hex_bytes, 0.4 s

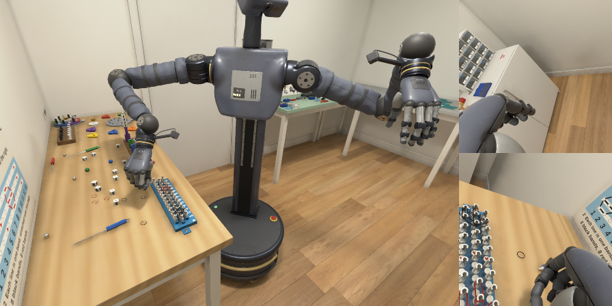R -274 471 624, 0 100 -7, -9 -7 -99, 0, tips 17 42 107, 20 52 108, 7 44 68, -10 41 61, -21 40 55. L 448 210 547, 0 100 0, 25 0 97, 96, tips 15 12 123, 21 -106 124, 4 -106 125, -13 -107 122, -28 -104 102. Base. Camera 530, 1 47 89, 100 -3 0

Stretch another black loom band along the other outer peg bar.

6EC7059B1800800800FFF7F97928087FC87180F7FA7FF8368017F88327FA7FD81D800800800800800800000800800800800800800800800800800800800800800800800800800
